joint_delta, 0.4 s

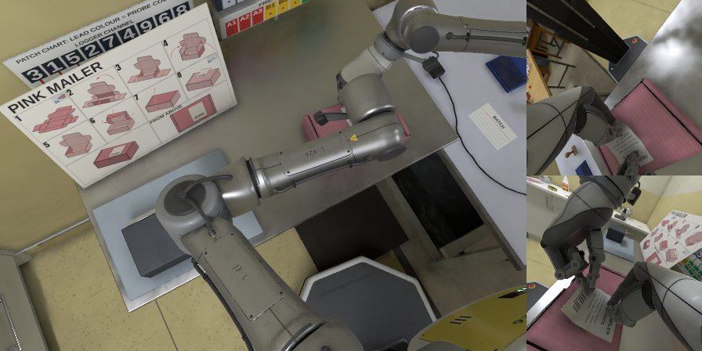R joints 56 40 -63 95 99 -62 -32, 570 -52 87, -24 2 -97, 1 100 1, 0, tips 17 40 134, 19 53 135, 7 48 74, -11 44 65. L joints 57 30 -71 117 68 -77 -91, 508 -43 96, 52 -30 -80, 85 12 51, 0, tips 18 -46 134, 18 -57 135, 7 -49 67, -11 -46 61. Torso joints 883. Base. Camera 260 298 975, 26 -10 -96, -37 -93 0

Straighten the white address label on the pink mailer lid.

R493491497484498502487500t506528486i505477486m500500498r500501498 L500500501496503501496501t502474487i506528485m500500500r500500500 B500500500
